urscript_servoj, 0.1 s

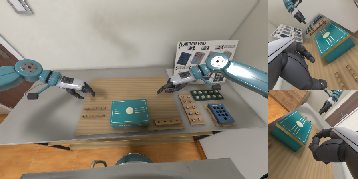R joints 65 64 -63 105 116 -60 -59, 437 -210 951, 2 20 -98, 7 98 20, 0, tips 33 78 94, 29 110 121, 5 40 64. L joints 92 67 -97 105 130 -51 -69, 435 221 951, 1 -20 -98, -7 98 -20, 32, tips 15 -14 124, 15 -79 125, 7 -43 74. Torso joints 301. Base. Camera 146 -5 1350, 62 -4 -78, -6 -100 0
servoj([1.1280, 1.1182, -1.1022, 1.8384, 2.0173, -1.0504, -1.0238]) # right
rq_move(255) # right
set_thumb([0.033, 0.078, 0.094]) # right
set_index([0.029, 0.110, 0.121]) # right
set_middle([0.005, 0.040, 0.064]) # right
servoj([1.5970, 1.1746, -1.6981, 1.8256, 2.2654, -0.8941, -1.1964]) # left
rq_move(170) # left
set_thumb([0.015, -0.014, 0.124]) # left
set_index([0.015, -0.079, 0.125]) # left
set_middle([0.007, -0.043, 0.074]) # left
set_torso([0.301])
set_base([0.000, 0.000, 0.0000])

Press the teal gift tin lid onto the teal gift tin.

halt
